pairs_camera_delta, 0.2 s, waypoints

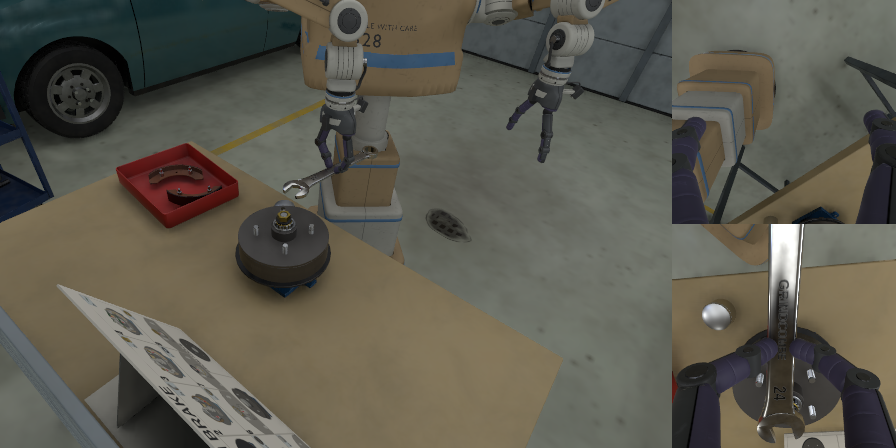R -6 -130 967, -9 75 65, 70 51 -50, 9, tips 0 -13 143, 0 12 145. L 458 -203 1039, -10 75 65, 20 66 -73, 126, tips 0 75 146, 0 -74 146. Base. Camera 744, 8 -75 -65

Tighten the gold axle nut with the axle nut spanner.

R: position x=-4 y=+24 z=+15 rotation rx=+0.0 ry=+0.1 rz=+0.4 grip=-9 thumb thumb_x=+0 thumb_y=+25 thumb_z=-14 index index_x=+0 index_y=-39 index_z=-28 | L: position x=-54 y=+4 z=+2 rotation rx=-2.7 ry=-6.1 rz=+2.0 grip=-17 thumb thumb_x=+0 thumb_y=-12 thumb_z=+0 index index_x=+0 index_y=+13 index_z=+0 | base forward=+0 left=+0 turn_left=+0.0
